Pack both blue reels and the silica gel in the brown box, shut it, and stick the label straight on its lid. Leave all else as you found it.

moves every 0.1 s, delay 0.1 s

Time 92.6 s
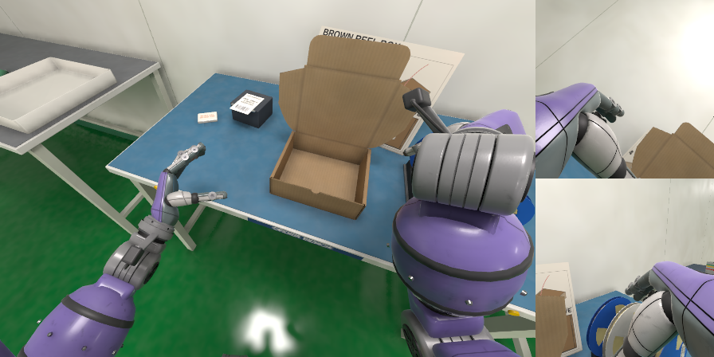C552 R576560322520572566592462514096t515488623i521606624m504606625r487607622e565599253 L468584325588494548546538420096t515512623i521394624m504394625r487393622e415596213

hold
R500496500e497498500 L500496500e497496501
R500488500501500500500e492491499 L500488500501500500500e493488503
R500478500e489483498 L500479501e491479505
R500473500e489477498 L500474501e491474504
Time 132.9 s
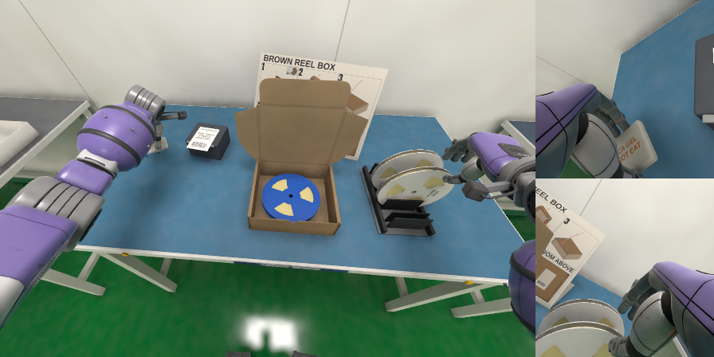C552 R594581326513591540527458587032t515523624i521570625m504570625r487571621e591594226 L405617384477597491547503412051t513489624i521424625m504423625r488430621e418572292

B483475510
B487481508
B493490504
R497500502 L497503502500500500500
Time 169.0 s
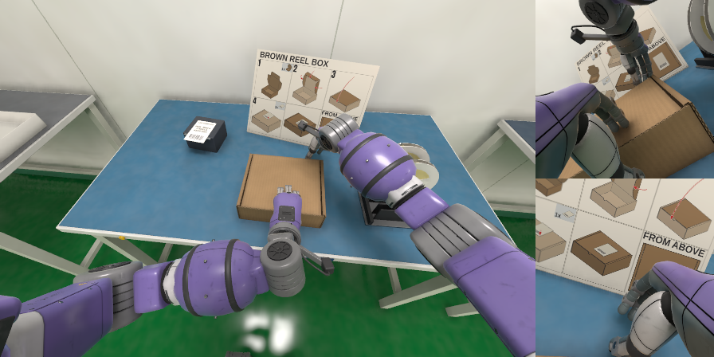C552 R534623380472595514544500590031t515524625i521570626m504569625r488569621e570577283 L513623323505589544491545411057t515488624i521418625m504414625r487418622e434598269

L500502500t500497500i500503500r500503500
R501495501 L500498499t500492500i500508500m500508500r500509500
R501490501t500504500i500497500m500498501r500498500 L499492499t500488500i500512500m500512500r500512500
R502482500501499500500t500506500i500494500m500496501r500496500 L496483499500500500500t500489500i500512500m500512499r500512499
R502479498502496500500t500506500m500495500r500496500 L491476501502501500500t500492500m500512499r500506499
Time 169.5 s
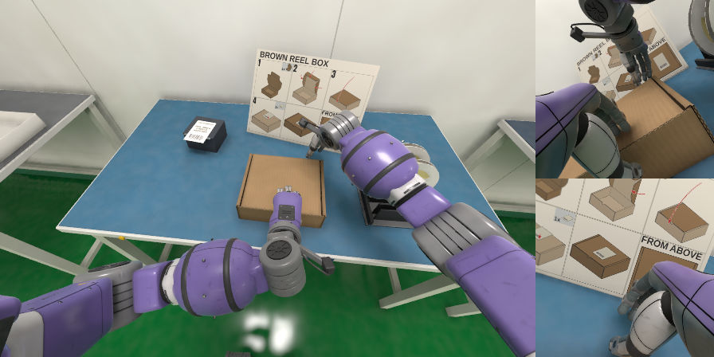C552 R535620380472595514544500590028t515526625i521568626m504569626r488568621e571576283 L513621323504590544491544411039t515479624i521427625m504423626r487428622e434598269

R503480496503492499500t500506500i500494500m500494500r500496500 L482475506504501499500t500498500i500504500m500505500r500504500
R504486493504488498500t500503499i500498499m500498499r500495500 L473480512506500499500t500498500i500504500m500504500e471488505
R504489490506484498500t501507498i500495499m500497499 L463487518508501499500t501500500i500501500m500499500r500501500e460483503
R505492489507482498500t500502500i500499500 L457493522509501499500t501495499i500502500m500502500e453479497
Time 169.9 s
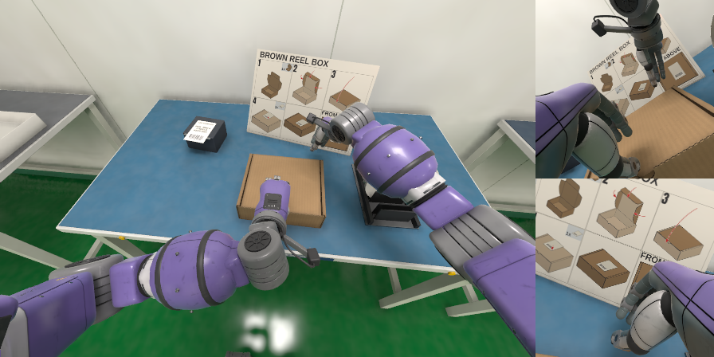C552 R536612377472595515528493596014t515533624i521561625m504563625r488562621e579575280 L502611327506586551490551415027t515474624i521433625m504431625r487433622e422593271

R505494488507482498500t500506499i500496500m500497500 L453497524510501498500t500501500i500499500m500501500e451477492
R504495488507482498500t500509497i500495498m500497499 L453499524511501498500t500496499i500503500e455476489
R505497487506481497500t500498500i500501500m500499500 L453503525511501499500t499501500i500501500m500502500e459476488
R506495488507481497500i500503501 L453504526512501498500t500497500m500501500e465476488
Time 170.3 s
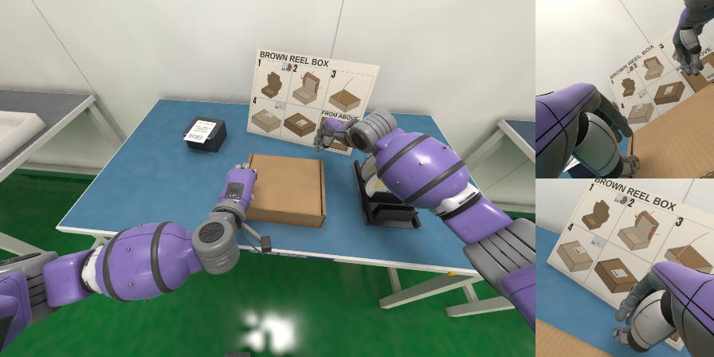C552 R538610372472594518501482598003t516540622i521557624m504560624r488561621e589574274 L482610338509577563490564424023t515472624i521435625m504432625r487433621e403583267

R505495489507481498500m500501501 L454507527512502498500t500493499i500504499m500502500
R505496488507482498500 L455509527512502498500t500501500i499500500m499500500
R505495488507482498500 L456511528513501498500i500498500m500501500
R505496488506482498500 L458513527513501498500t500505501e493494495
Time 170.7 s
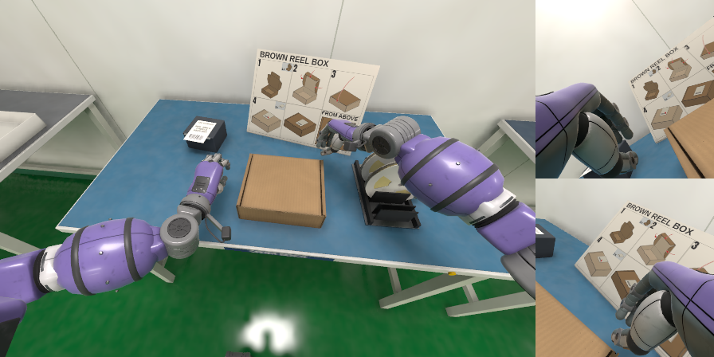C552 R540608367471594520478473594012t515533624i521561626m504561625r488561621e595571270 L466612348512566574490575435020t515469623i521436625m504433625r487433621e395577263

R505496489506481498500 L463513525512501498500e498498500
R505496489507481498500 L468512523511501498500e502501502
R505496488507481497500 L478510516508501499500
R505495488507481497500 L487505510505500499500
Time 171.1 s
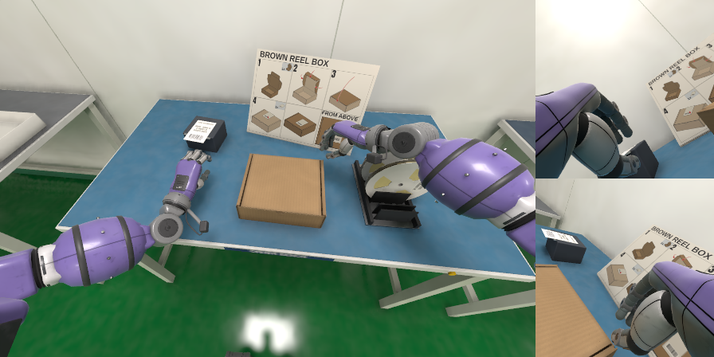C552 R542605362468593521450465579012t515533624i521561626m504561625r488561621e602566267 L450617359515552584490586449024t515473624i521433625m504434625r487433621e394576262

R505496488506481498500 L495502504
R505496488506481498500
R505496489507482497500
R504496490506483497500
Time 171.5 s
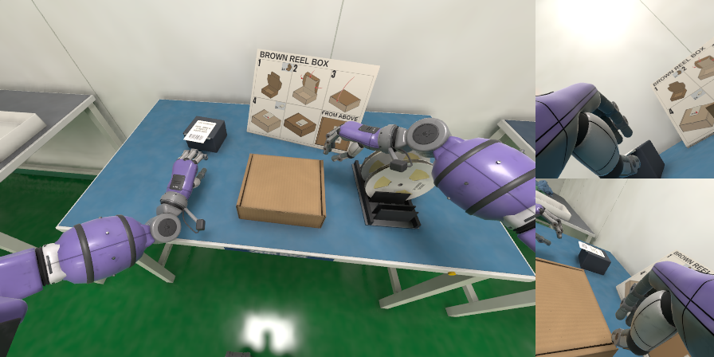C552 R544604358466592521432461562012t515533624i521561626m504561625r488561621e602567265 L449618360515550585491587451024t515473624i521433625m504434625r487433621e394576263

R503497492505487498500
R501498495503491499500 L500501500
R501499498501496500500
R500499499
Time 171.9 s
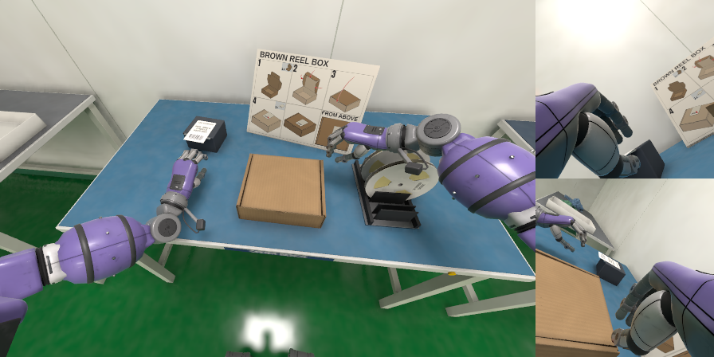C552 R545603355465591521422459547012t515533624i521561626m504561625r488561621e602567265 L449618360515550585491587451024t515473624i521433625m504434625r487433621e394576263

hold
hold
hold
B501504499
B502511496
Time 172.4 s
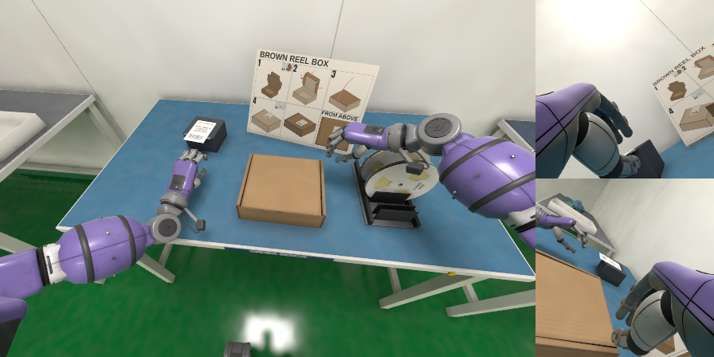C552 R545602355465591521422459547012t515533624i521561626m504561625r488561621e601567265 L449618360515550585491587451024t515473624i521433625m504434625r487433621e394577263

B503519493
B503525491
B504529490
B505532488
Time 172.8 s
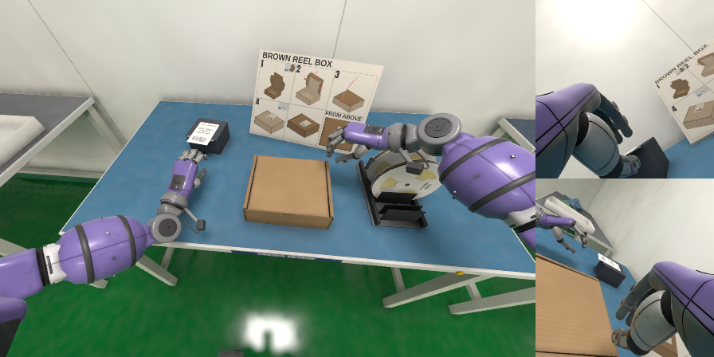C552 R545602355465591521422459547012t515533624i521561626m504561625r488561621e603567265 L449618360515550585491587451024t515473624i521433625m504434625r487433621e396577262

B505533488
B505532488
B505529490
B504524491
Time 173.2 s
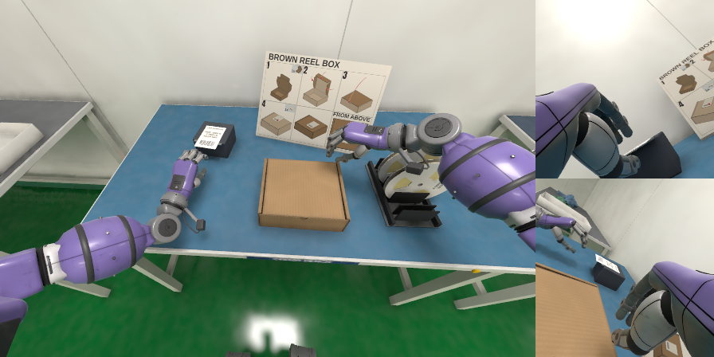C552 R545602355465591521422459547012t515533624i521561626m504561625r488561621e604567265 L449618360515550585491587451024t515473624i521433625m504434625r487433621e396577262

B502518493
B501510496
hold
hold
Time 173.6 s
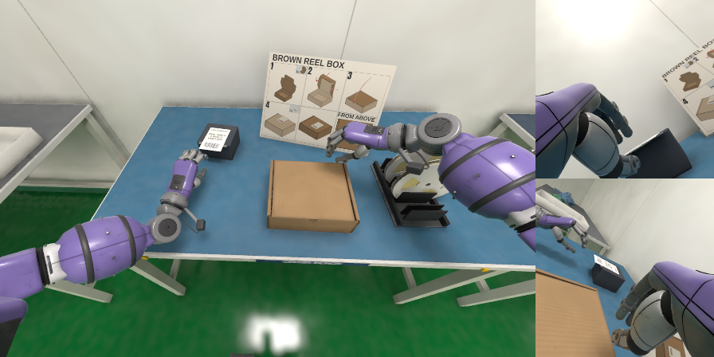C552 R545602355465591521422459547012t515533624i521561626m504561625r488561621e603567265 L449618360515550585491587451024t515473624i521433625m504434625r487433621e395577263

hold
hold
hold
hold
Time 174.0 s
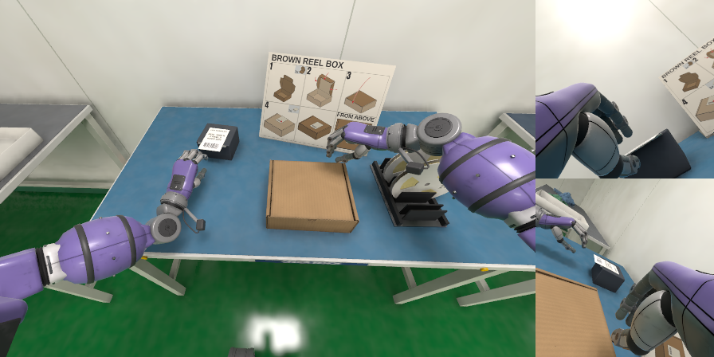C552 R545602355465591521422459547012t515533624i521561626m504561625r488561621e602567265 L449618360515550585491587451024t515473624i521433625m504434625r487433621e394577263

hold
L500500504
L499500510t500499500i500501500m500501500r500501500
L499499518t500496499
L500499525t500499500
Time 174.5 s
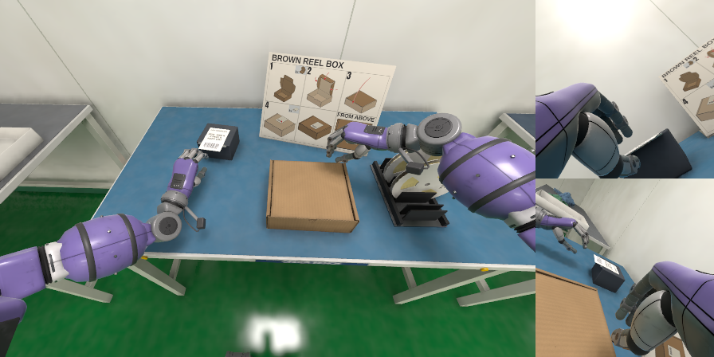C552 R545602355465591521422459547012t515533624i521561626m504561625r488561621e602567265 L448618363515550585491587451024t515473624i521434625m504434625r487434621e396577264

L501500527t500497500
L502501526t500494499i500502500m500501500
L503501523t500501500i500501500m500500501
L503501521
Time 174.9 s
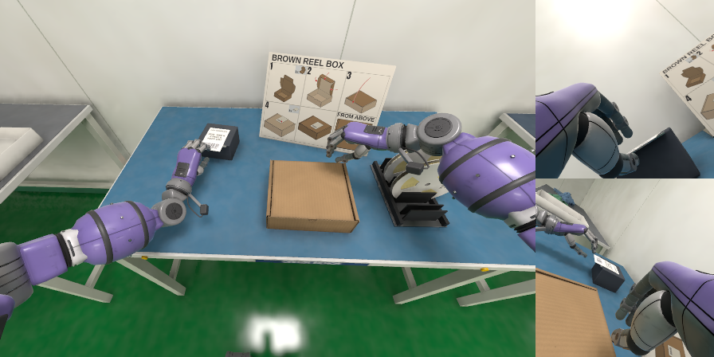C552 R545602355465591521422459547012t515533624i521561626m504561625r488561621e602567265 L449618374515550585491587451018t515468624i521435625m504435625r487434621e401579270

L503501516
L502501510m500500499
L501500505
hold
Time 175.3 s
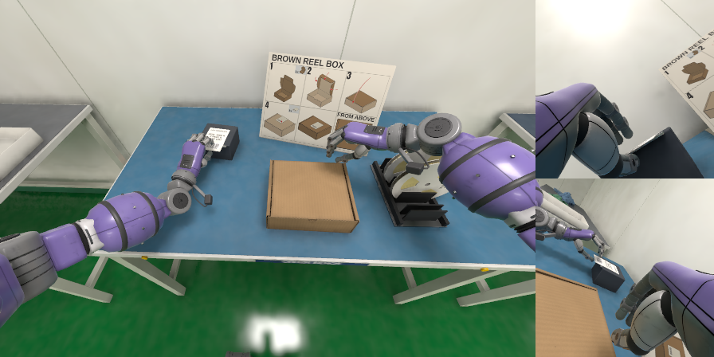C552 R545602355465591521422459547012t515533624i521561626m504561625r488561621e602567265 L450618380515550585491587451021t515471624i521435625m504435625r487434621e404580273

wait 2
Lt500496500i500504500m500504500r500505500
L500501501
Li500504500m500504500r500505500
L501501501t500497500i500504500m500504500r500505500
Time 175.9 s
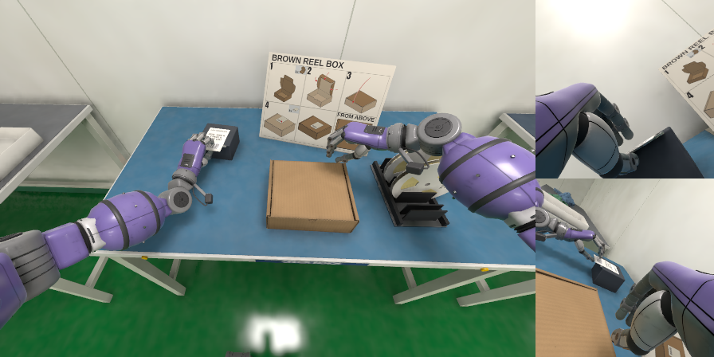C552 R545602355465591521422459547012t515533624i521561626m504561625r488561621e602567265 L450619380515550585491587451015t515468624i521439625m504438625r487438621e405580274

Lt500497500i500504500m500504500r500505500
L500500501t500497500i500504500m500504500r500505500
L500500502t500497500i500504500m500504500r500505500
L500501502t500497500i500504500m500504500r500505500
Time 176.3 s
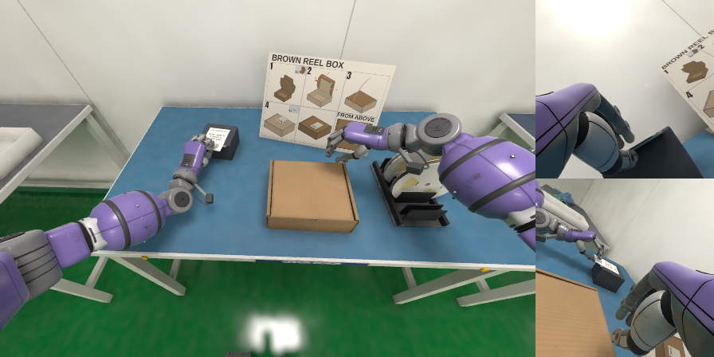C552 R545602355465591521422459547012t515533624i521561626m504561625r488561621e602567265 L450619381515550585491587451007t515465624i521443625m504443625r487444622e405580274

Lt500497500i500504500m500504500r500504500
L500500501t500496500i500505500m500504500
L501497501t500498500m500504500
L501492502t500496499i499502499m500500499r500503500
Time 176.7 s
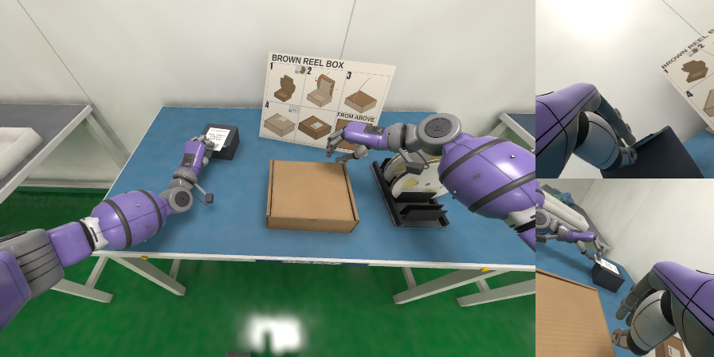C552 R545602355465591521422459547012t515533624i521561626m504561625r488561621e602567265 L450619381515550585491587451001t515463625i521447626m504447625r487448622e405580274

L501486503t501492497i499503498m500500499
L501479504t502489496i499504498m500501499
L501475504i500504498r501503499
L502472504t501491497i500506498m500503499e490488502
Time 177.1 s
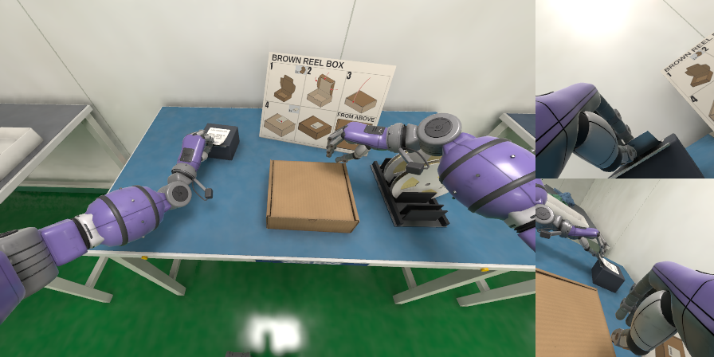C552 R545602355465591521422459547012t515533624i521561626m504561625r488561621e602567265 L451612383515550585491587451000t515460623i521448625m504447625r487451622e403578274

L505473501
L512475496
L522478487500499500500m500503499
L531482479500498500500
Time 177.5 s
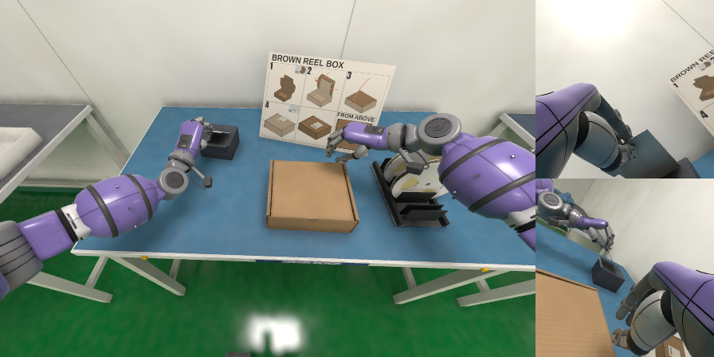C552 R545602355465591521422459547012t515533624i521561626m504561625r488561621e602567265 L454601382515550585491587451000t515460623i521449625m504448625r488453621e400575274

L538486472500498500500e505507498
L542490469500498500500e510510500
L543494471500498500500e516515501
L546497471500498500500e523519502
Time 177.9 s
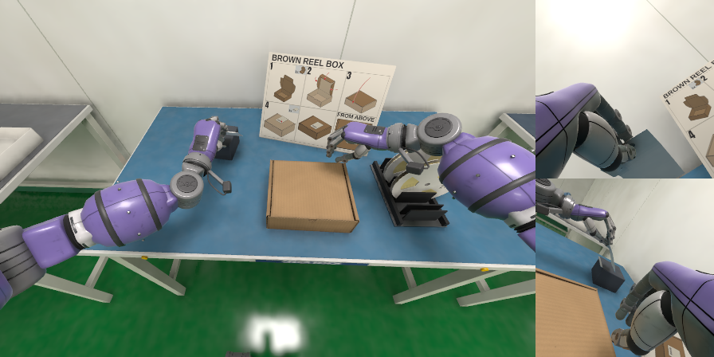C552 R545602355465591521422459547012t515533624i521561626m504561625r488561621e602567265 L470596370512550586493586450000t515460623i521449625m504448625r488453621e404579274

L546499473501498500500m501504498e527521502
L546501473501498500500e531522502
L545502475500498500500e534522501
L545502475500498500500e536520500
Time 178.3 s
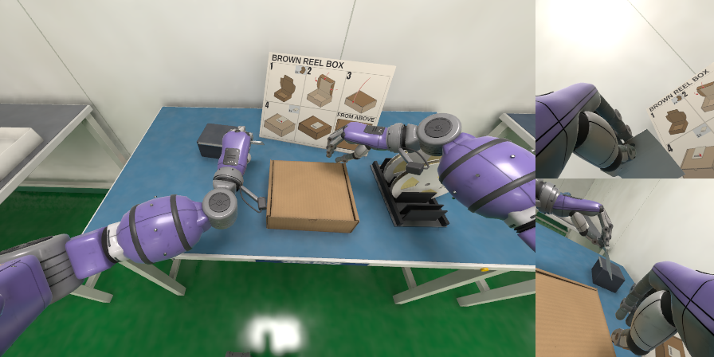C552 R545603355465591521422459547012t515533624i521561626m504561625r488561621e602567265 L487595360510550586494587451000t515460623i521449625m504448625r488453621e413586274

L545502474500498500500e539519499
L545503474500498500500e541518497
L545502475500498500500e543516496
L545501474500498500500e545514494
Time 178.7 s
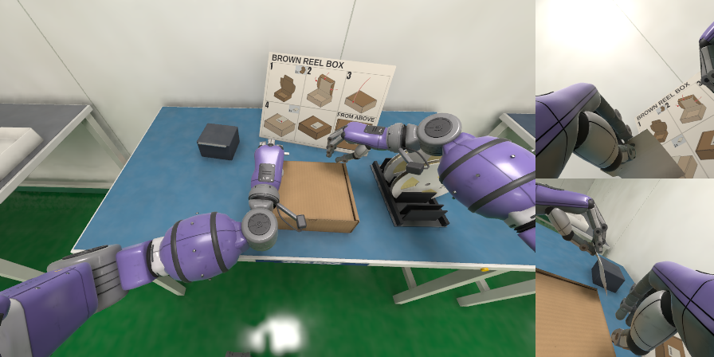C552 R545602355465591521422459547012t515533624i521561626m504561625r488561621e602567265 L508596348507550586496587450000t515460623i521449625m504448625r488453621e433596273

L544502474500498500500e544512493
L540502477500498500500e541508493
R499500500 L531501483
L519500490500499500500
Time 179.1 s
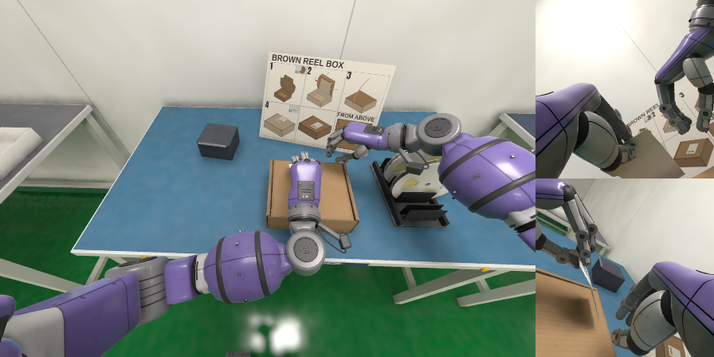C552 R545602355465591521422459547012t515533624i521561626m504561625r488561621e602567265 L526597338504550587498587450000t515460623i521449625m504448625r488453621e450599270

L509501495
hold
hold
L499503500
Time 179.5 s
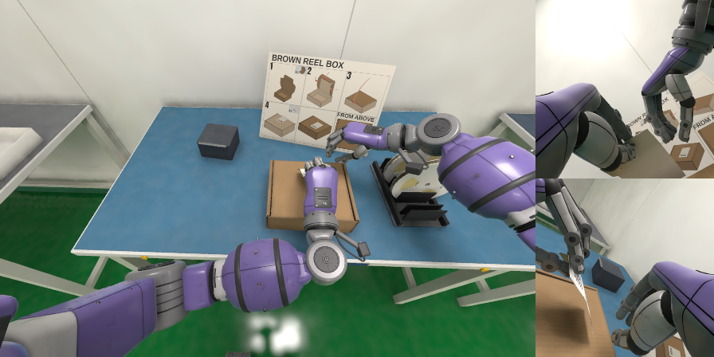C552 R545603355465591521422459547012t515533624i521561626m504561625r488561621e602568265 L529597336503550587498587450000t515460623i521449625m504448625r488453621e452600270

L500506500501500501500
L500510500503500502500
L500513499504501501500
L499516497503501501500
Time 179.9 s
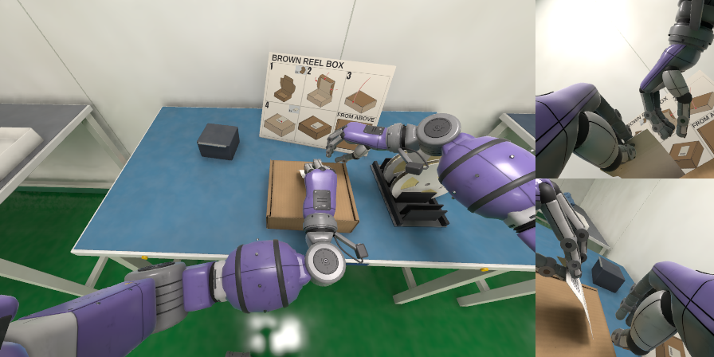C552 R545603355465591521422459547012t515533624i521561626m504561625r488561621e602568265 L529599336503548588497588452000t515460623i521449625m504448625r488453621e452600269

L499516494
L500515492501500500500
L500514491
R496502498 L500515491
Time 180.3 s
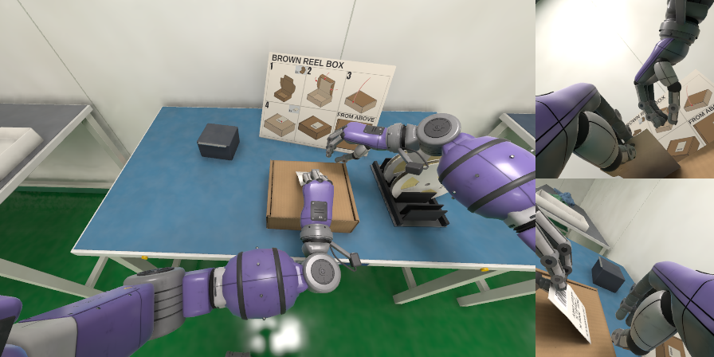C552 R545603355465591521422459547012t515533624i521561626m504561625r488561621e602568265 L529606334503545589496589455000t515460623i521449625m504448625r488453621e452601267

R490504495 L499516492
R481509491 L499515494
R474512488 L500514496e502501499
R469515485 L500512497e502500500
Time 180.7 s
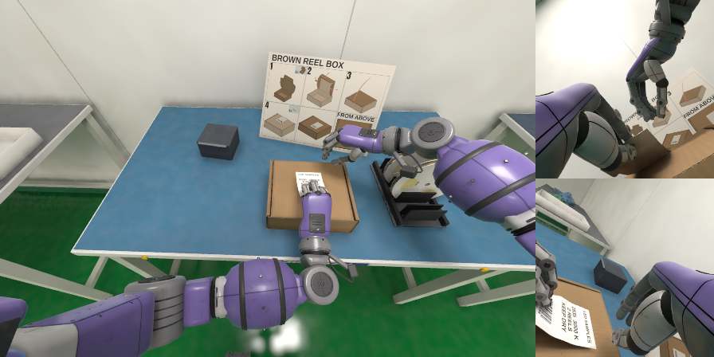C552 R541604353465591521422459547012t515533624i521561626m504561625r488561621e602569264 L529612331503545589496589455000t515460623i521449625m504448625r488453621e452602264

R470514485 L500507498
R477515488 L500503499
R484517492
R491518496
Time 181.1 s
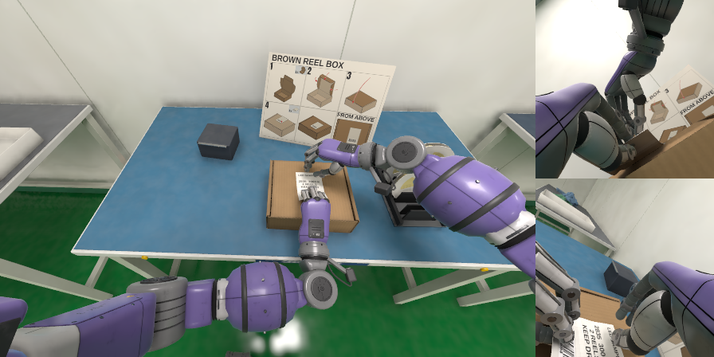C552 R529611347465591521422459547012t515533624i521561626m504561625r488561621e600572263 L529616330503545589496589455000t515460623i521449625m504448625r488452621e453602264

R497517499
R500513504
R501508508
R501507512500500499500t499497501
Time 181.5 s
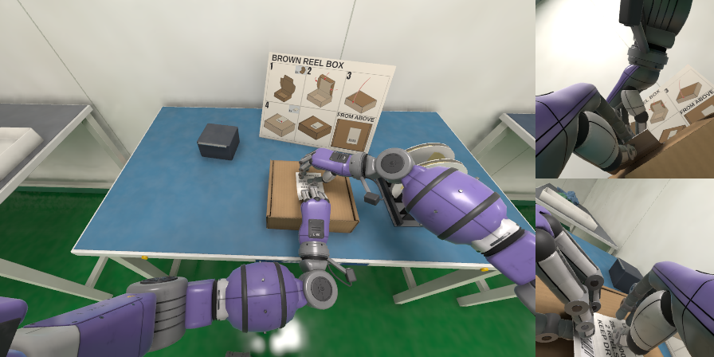C552 R527617347465591521422459547010t516536623i521561626m504561625r488561621e598575263 L529616330503545589496589455000t515460623i521449625m504449625r488452621e453602264

R501505515t498495502
R501503516t497493503
R501503516t496491503
R501505513t495490503
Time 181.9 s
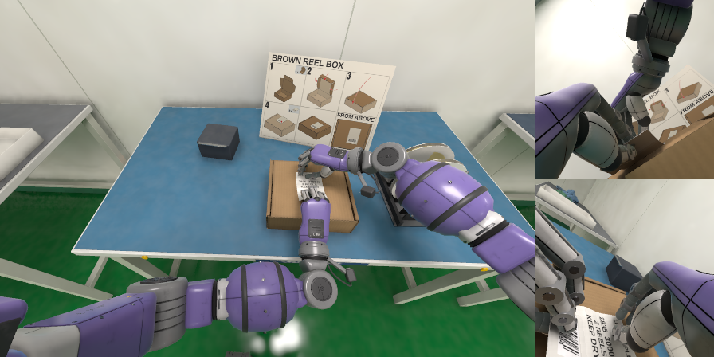C552 R527617353465591521422459547007t518539623i521561626m504561625r488561621e593576268 L529616330503545589496589455000t515460623i521449625m504449625r488452621e453602264

R501506509t495489502
R501508505t494488502
R501509503t493487502
Rt492487503
